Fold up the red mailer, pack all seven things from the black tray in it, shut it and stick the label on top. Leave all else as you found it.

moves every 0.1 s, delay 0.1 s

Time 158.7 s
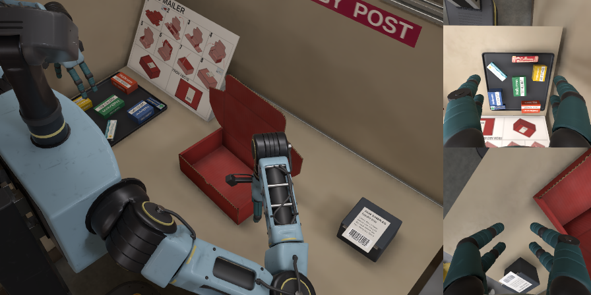C549 R526740404500600500499500600040t518472631i519528631m481528631r481472631e527702329 L393734514500600500428500570112t518566631i519434631m481434631r481566631e338647470

L522519544504500497500t500493502i500511503m500511503r500488503
L530528561505499496500t500496501i500506502m500506502r500494502
L532530565505499495500t500489503i500517504m500517504r500482504
L532529565506498495500t500499498i500499498m500500498r500501498
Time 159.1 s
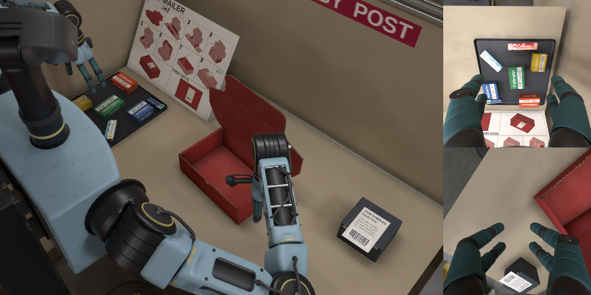C549 R526740403500600500499500600040t518472631i519528631m481528631r481472631e527702329 L399739526503600503428500569104t518561633i519441633m481441633r481559633e342656480

L532528564507498495500r500502497
L532527564508498495500t500502497i500494496m500495496r500505496
L530526560507499495500t500499499i500499498m500499498r500501498
L521519541506499497500t500494501i500507501m500507501r500493501
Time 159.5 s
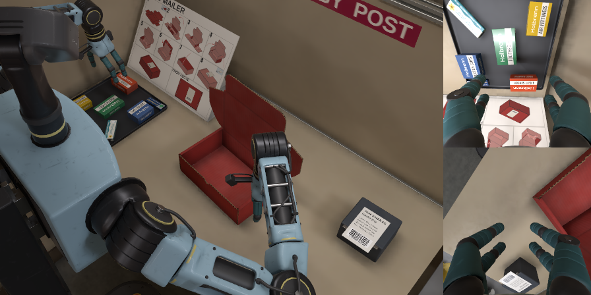C549 R526740404501600500499500600040t518472631i519528631m481528631r481472631e527702329 L411749550509599508427501568102t518559631i519441632m481442632r481557632e354677491

L511510519t500489502i500516503m500516503r500484503
Lt501500500i500500499m500499500r500501500
R499499497 L500498499t500503499i500496499
Lm500492498
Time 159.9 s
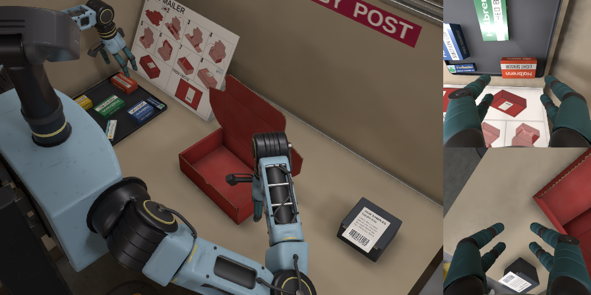C549 R526740404500600500499501600040t518472631i519528631m481528631r481472631e527702329 L416754560512599512426501568085t518551632i519450633m481451633r481548633e363686494

Li500496499
Lt500501500
hold
L501499499
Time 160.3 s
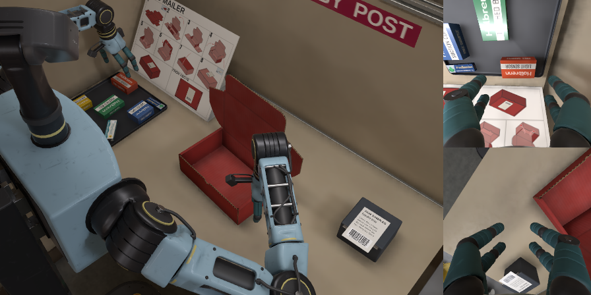C549 R526740404500600500499500600040t518472631i519528631m481528631r481472631e527702329 L416754560511599513426500568097t518556631i519443631m481444631r481556631e363686494

L500499499
hold
L500499499
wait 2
L499519499
L499538499
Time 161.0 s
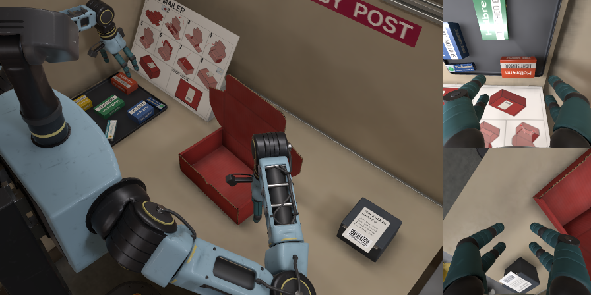C549 R526740404500600500499500600040t518472631i519528631m481528631r481472631e527702329 L416754561511599513426500567098t518557631i519443631m481443631r481557631e363686494

L499547498
L499542498
L499532498
L499523499
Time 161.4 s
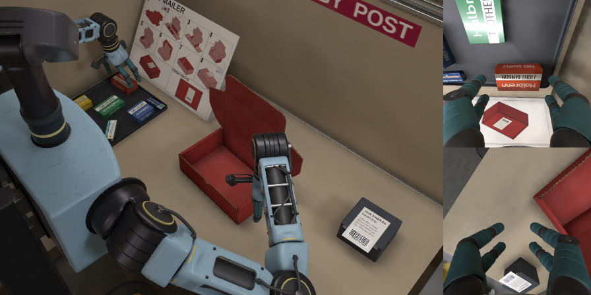C549 R526740404500600500499500600040t518472631i519528631m481528631r481472631e527702329 L416768561512599512426500568098t518557631i519443631m481443631r481557631e367692494

L499514499
L500507498
hold
hold
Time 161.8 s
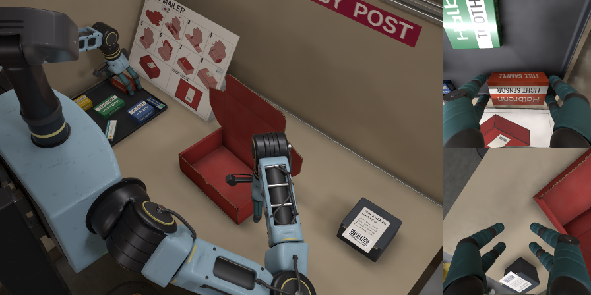C549 R526740404500600500499500600040t518472631i519528631m481528631r481472631e527702329 L416775561512599513426500568098t518557631i519443631m481443631r481557631e369695494

hold
Lt500494500i500506500m500505500r500494500
Lt500488500i500512500m500511500r500488500
Li500512500m500511500
Lt500497501i500505501m500505501r500495501
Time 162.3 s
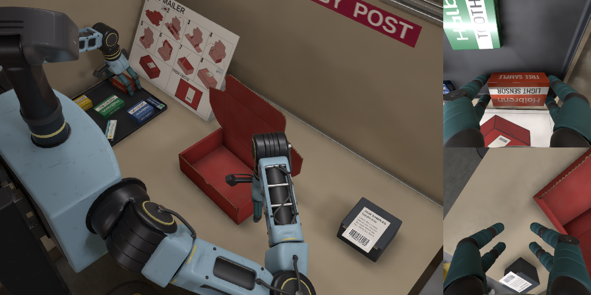C549 R526740404500600500499500600040t518472631i519528631m481528631r481472631e527702329 L416775561511599513426500568088t518552631i519447631m481447631r481552631e369695494

Lt500494501i500513501m500512501r500488501
Lt500488500i500521500m500520500r500480500
Lt500487500i500522500m500521500r500478500
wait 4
L499499498
hold
hold
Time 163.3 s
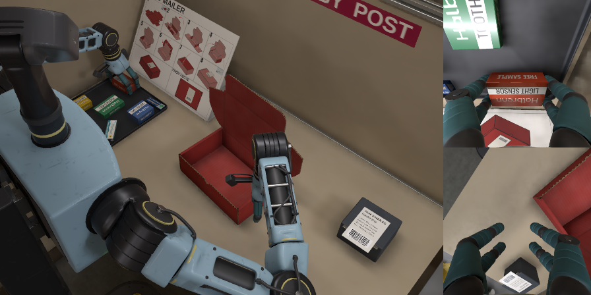C549 R526740404500600500499500600040t518472631i519528631m481528631r481472631e527702329 L416775560512599513426500567079t518547632i519452632m481453632r481548632e368695494

hold
L500489499
L501476498
L506454493
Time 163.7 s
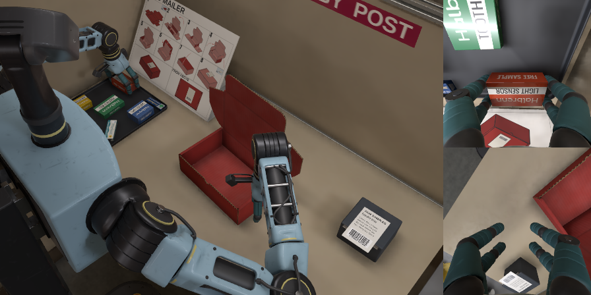C549 R526740404500600500499500600040t518472631i519528631m481528631r481472631e527702329 L416775560511599513426500567079t518547632i519452632m481453632r481548632e368695494

L513439485
L528444470499501500500e487475501
L543461456499502500500e497488502
L555481445e506499503
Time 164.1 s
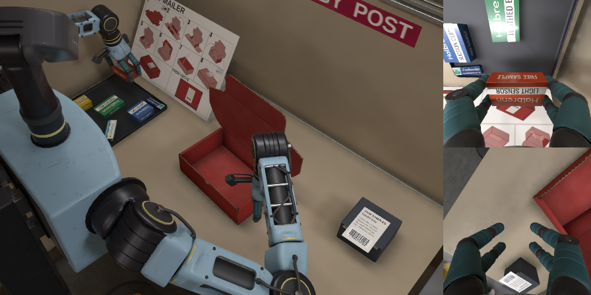C549 R526740404500600499499501600040t518472631i519528631m481528631r481472631e527702329 L422755554512598513426500568079t518547632i519452632m481453632r481548632e362687494

L560493440499502500500e515511504
L562498438499503500500
L563499437
L562498438500503499500
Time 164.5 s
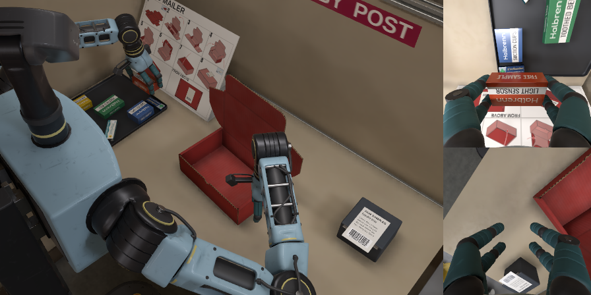C549 R526740404500600499499501600040t518472631i519528631m481528631r481472631e527702329 L443752533511599513428499570079t518547632i519452632m481453632r481548632e366688495

L562499438500503499500
L562499438500503499500
L562499438499503500500
L562499438499503499500
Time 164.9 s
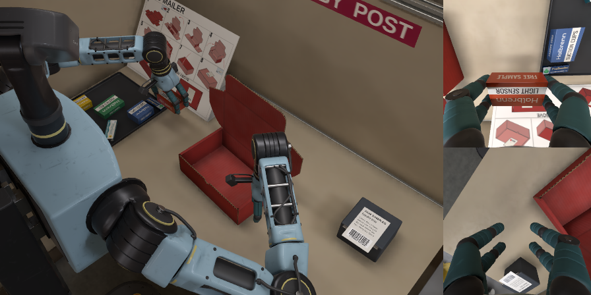C549 R526740404500600499499501600040t518472631i519528631m481528631r481472631e527702329 L465752511512599512430499572079t518547632i519452632m481453632r481548632e380697496

L561499438499503499500
L561499438500503499500e564512486
L561498438
L561499439500503499500
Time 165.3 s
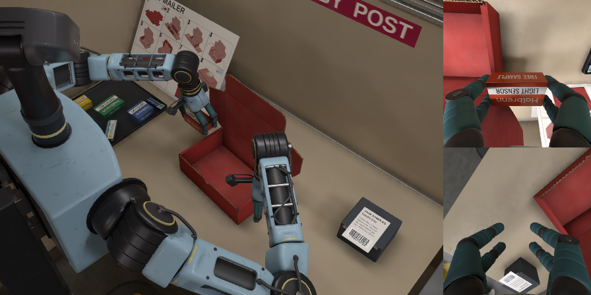C549 R526740403500600499499501600040t518472631i519528631m481528631r481472631e527702329 L487752489512599511433500574079t518547632i519452632m481453632r481548632e401704493

L558499441500503499500
L543501455
L527506471
L511520487
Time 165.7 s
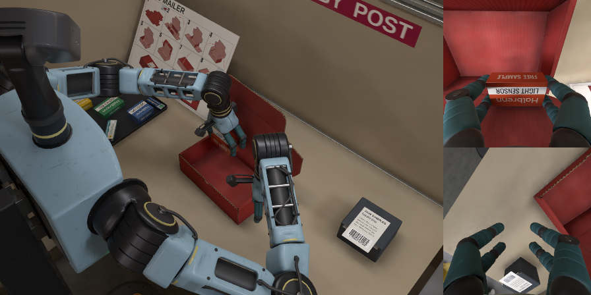C549 R526740403500600500499500600040t518472631i519528631m481528631r481472631e527702329 L506753470512599511435499576079t518547632i519452632m481453632r481548632e424705483

L503535496
L498546500
L498548501
L498539501
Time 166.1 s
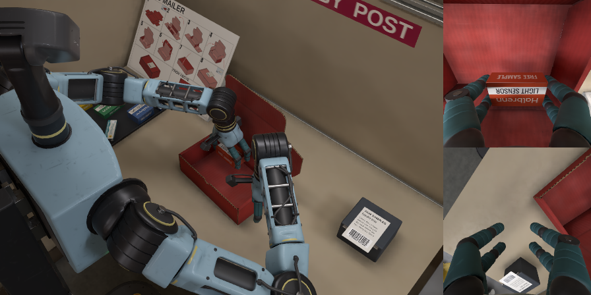C549 R526740403500600500499500600040t518472631i519528631m481528631r481472631e527702329 L508765468513599511435500576079t518547632i519452632m481453632r481548632e426708478

L498527501
L497516501
L497509501t500491500i500515500m500514500r500485500
Lt500497500i500505500m500505500r500495500
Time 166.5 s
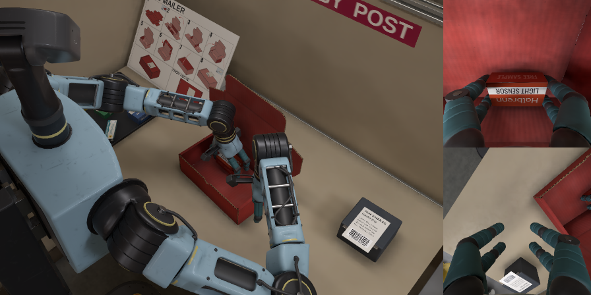C549 R526740403500600500499500600040t518472631i519528631m481528631r481472631e527702329 L508775468513599511435500576079t518547632i519452632m481453632r481548632e426712476

Lt500501500i500499500m500499500r500501500
Lt500503500i500497500m500497500r500503500
Lt500505500i500496500m500496500r500504500
hold
L499499500
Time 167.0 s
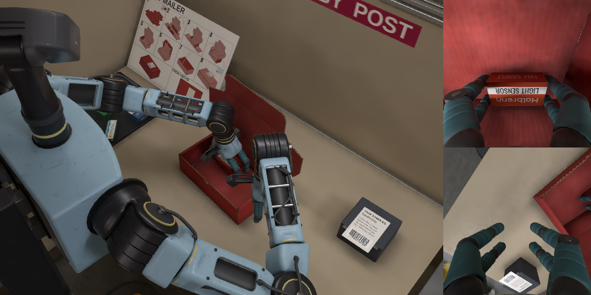C549 R526740403500600500499500600040t518472631i519528631m481528631r481472631e527702329 L508775468513599511435500576085t518551631i519449631m481450632r481551632e426712476

Lt500502500i500498500m500498500r500502500
Lm500498500r500502500
hold
Li500499500
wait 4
L498500501
hold
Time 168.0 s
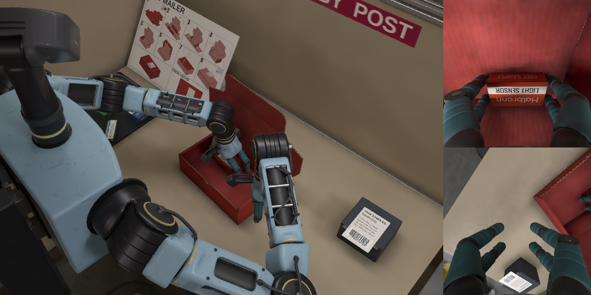C549 R526740403500600500499500600040t518472631i519528631m481528631r481472631e527702329 L508775468513599511435500576092t518554631i519446631m481446632r481554632e426712476

hold
hold
L499489500
L499476500
L499457500
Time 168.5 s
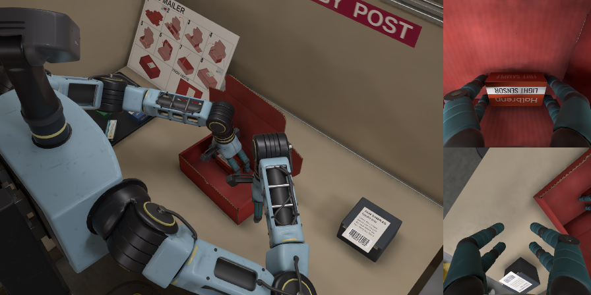C549 R526740403500600500499500600040t518472631i519528631m481528631r481472631e527702329 L508775469513599511435500576092t518554631i519446631m481446632r481554632e425712476

L496445501500499500500m500499500r500501500
L483444506499496501500t500496501i500506501m500505501r500495501
L466455512498492502500t500496500i500504500m500503500r500497500
L445474520497487502500m500503499e457496526
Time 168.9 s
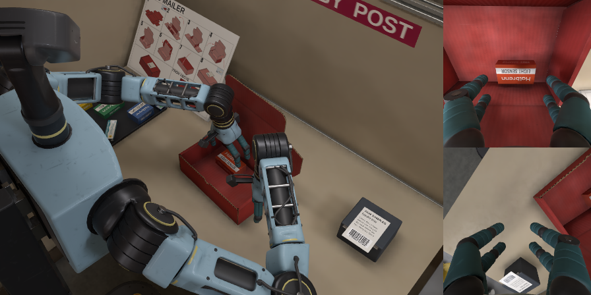C549 R526740403500600500499500600040t518472631i519528631m481528631r481472631e527702329 L506758469514598511434501575091t518553632i519447632m481447632r481554632e424708481

L429490526497482502500t500498499i500502499r500498499
L419499530496480503500t500497499i500503499m500503499r500497499
L415503531496479503500t500496500i500504500m500504500r500491500
L415503531496479503500t500495500i500505500m500505500r500496500
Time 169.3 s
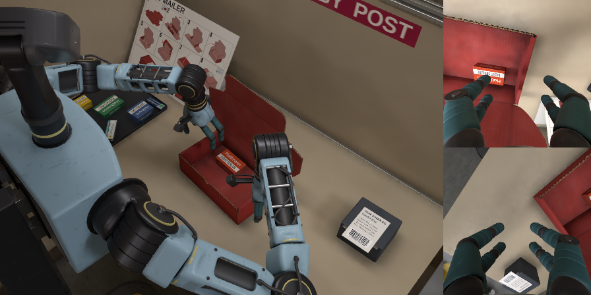C549 R526740403500600500499500600040t518472631i519528631m481528631r481472631e527702329 L484751477510599510421502561082t518549631i519451631m481450631r481550631e405707490

L416503530495479503500t500495500i500505500m500510500r500495500
L416503530495479504500t500495500i500504500m500505500r500496500
L416503531495479504500t500495500i500510500m500509500r500490500
L416503531496479504500t500495500i500505500m500505500r500496500
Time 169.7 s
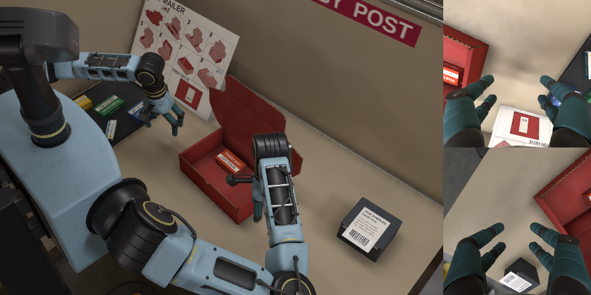C549 R526740403500600500499500600040t518472631i519528631m481528631r481472631e527702329 L455752489506600506408503539071t518543631i519456631m481458631r481544631e375701493

L416502530496479503500t500490500i500509500m500510500r500491500
L416502530496479503500t500495500i500505500m500505500r500495500
L421501529496480503500t500495500i500505500m500505500
L445500520497486502500t500499500i500501500m500501500r500499500
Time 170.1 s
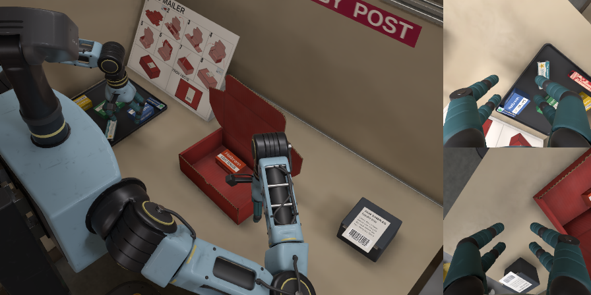C549 R526740404500600500499500600040t518472631i519528631m481528631r481472631e527702329 L425754500502600502401502514054t518535631i519464631m481466631r481535631e352676490

L473499510t500495499i500506499m500506499r500494499
Lt500497500i500503500m500502500r500497500
Lt500495500i500508499m500508499r500492499
Lt500500501i500501500m500499500r500499500
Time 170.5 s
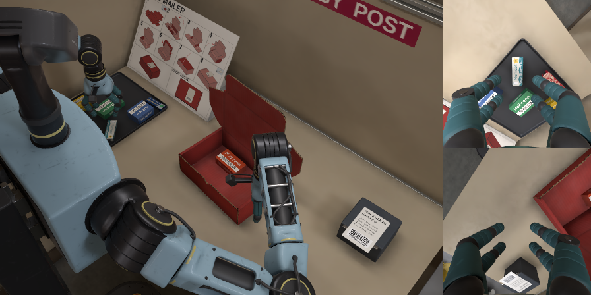C549 R526740404500600500499500600040t518472631i519528631m481528631r481472631e527702329 L412754505500600500400500502046t518531631i519468631m481469631r481531631e347662486

L499499498t500501500i500499500m500499500r500501500
hold
L500511498t500499500i500501500m500501500r500499500
L501533499i500501500m500501500r500499500
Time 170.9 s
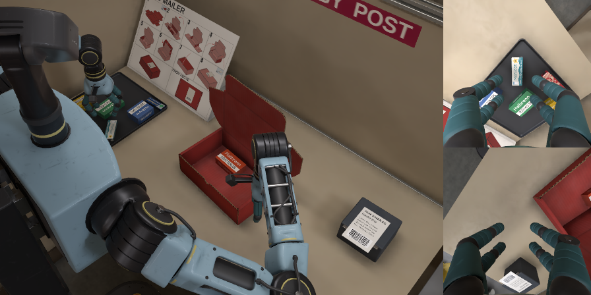C549 R526740404500600500499500600040t518472631i519528631m481528631r481472631e527702329 L412754505500600500400500502045t518531631i519470631m481470631r481530631e347662486

L501548499
L500548499
L499538499
L499528498
